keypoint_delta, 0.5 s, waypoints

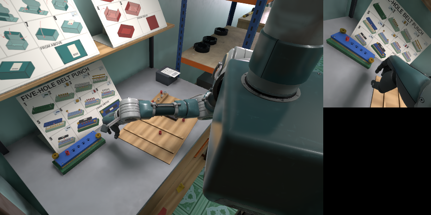R -197 639 547, -3 100 0, -79 -3 62, 13, tips 15 27 124, 15 66 125, 7 43 74, -10 40 66, -21 39 59. Base. Camera 736, 2 66 75, 100 -3 0

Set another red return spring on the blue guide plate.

R612501545500499503507500498t500500500i500500500m500500500r500500500l500500500 B500500500
